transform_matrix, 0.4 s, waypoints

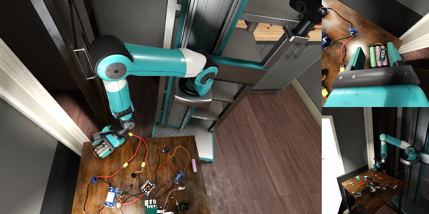R 523 -461 743, 56 -57 -61, -60 -78 19, 58. Camera 710 -220 1462, -53 -1 -85, -14 99 7
matrix: 0.580 -0.596 0.555 0.523 -0.258 -0.781 -0.569 -0.461 0.773 0.187 -0.607 0.743; gripper: 0.058

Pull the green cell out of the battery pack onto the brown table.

matrix: 0.548 -0.599 0.584 0.518 -0.297 -0.792 -0.533 -0.468 0.782 0.119 -0.612 0.735
